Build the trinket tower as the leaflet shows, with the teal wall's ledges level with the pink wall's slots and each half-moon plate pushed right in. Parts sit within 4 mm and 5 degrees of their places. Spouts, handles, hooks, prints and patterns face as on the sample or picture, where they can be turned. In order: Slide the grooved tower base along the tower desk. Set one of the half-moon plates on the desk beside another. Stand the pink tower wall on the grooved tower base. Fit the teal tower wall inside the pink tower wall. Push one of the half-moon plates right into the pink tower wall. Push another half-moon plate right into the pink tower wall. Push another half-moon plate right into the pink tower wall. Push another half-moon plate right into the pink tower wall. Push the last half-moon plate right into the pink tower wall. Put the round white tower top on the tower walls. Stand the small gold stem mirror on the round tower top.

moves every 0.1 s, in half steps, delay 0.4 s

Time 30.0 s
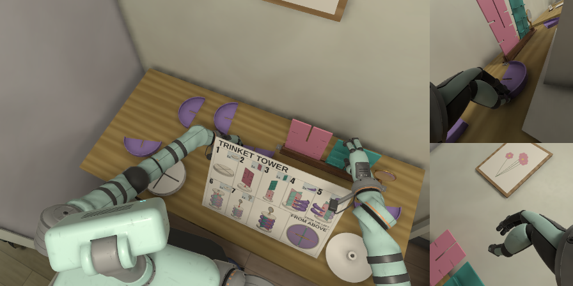C563 R578709347503574567503433574032t513517605i520561605m505562605e580702228 L506802394533592478413520455000t513469604i521459605m506459604e422747346

hold
Lt503471485
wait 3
L496486497
L495474497
L486466497
L476466497
L470472496
L472478497
L482486498
L492492498
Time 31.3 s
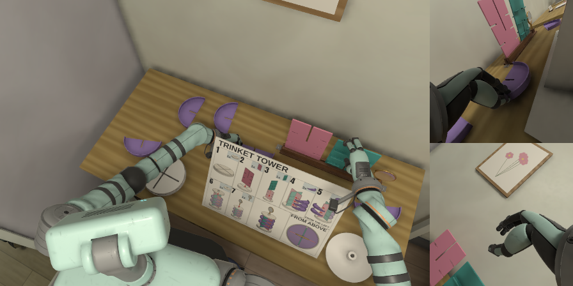C563 R578709347503574567503433574032t513517605i520561605m505562605e580703228 L505798394532592478413520455000t513469604i521460605m506459605e418749346

L496496499
hold
hold
hold
L493482496
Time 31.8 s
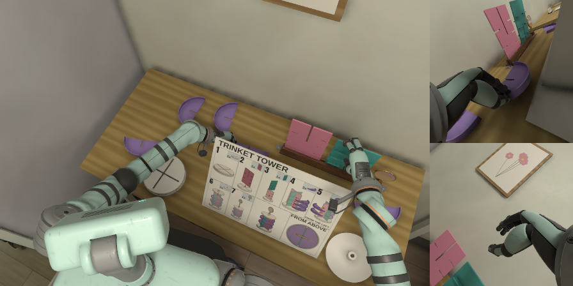C563 R578709347503574567503433574032t513517605i520561605m505562605e580703228 L499794394532592478413520455000t513469604i521460605m506459605e411751346

L484468497500496498500e470500506
L458468496501490494500
L428472492502486492500
L406474490502480490500
L394476487504476489500e390526458
L389476486502476488500e394520450
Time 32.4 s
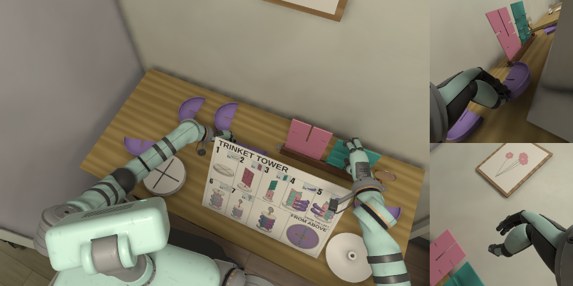C563 R578709347503574567503433574032t513517605i520561605m505562605e580703228 L498791394533592478413520454000t513469604i521460605m506459605e408751346

L389478486502476490500e403518442
L391480486502474490500
L391482486502472490500
L388482488502472492500
L388482488502472492500
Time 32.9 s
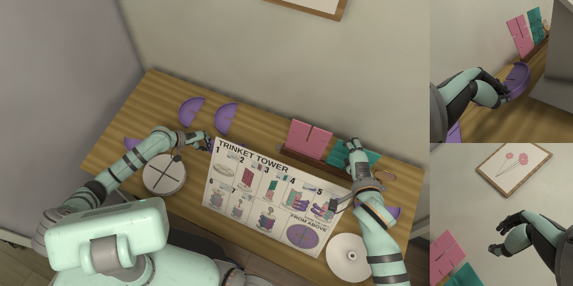C563 R577709347503574567503433574032t513517605i520561605m505562605e579702228 L474784392544589488426529439000t513469604i521460605m506459605e381758337

L389484486501470494500e445498418
L389488486500468498500
L389490486500466500500
L391492486500464502500
L391496486497464504500
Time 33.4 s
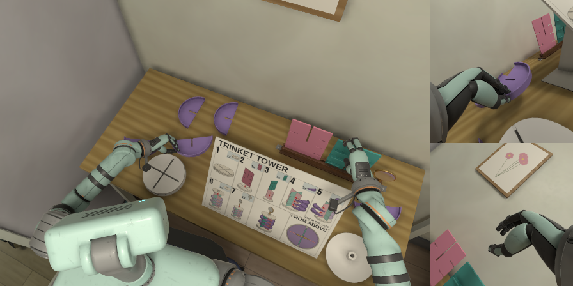C563 R578709347503574567503433574032t513517605i520561605m505562605e580702228 L444780389552586503446535423000t513469604i521460605m506459605e359760317

L389502486495464505500e487492422
L389508486495466505500
L390512488495468505500
L390518490495470507500
L392522491495472505500
